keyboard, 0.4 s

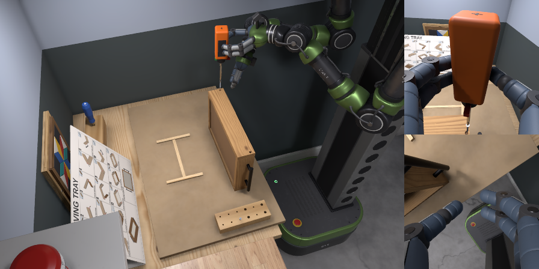R 106 918 1033, -28 96 -8, 23 15 96, 21, tips 0 -20 145, 12 19 147, -12 18 147. L 57 672 944, -97 16 -19, -19 3 98, 36, tips 0 27 145, 12 -26 145, -12 -26 145. Base. Camera 1951, -2 77 64, 100 3 0

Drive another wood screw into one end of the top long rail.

R> x1 L> f7 s2 x15
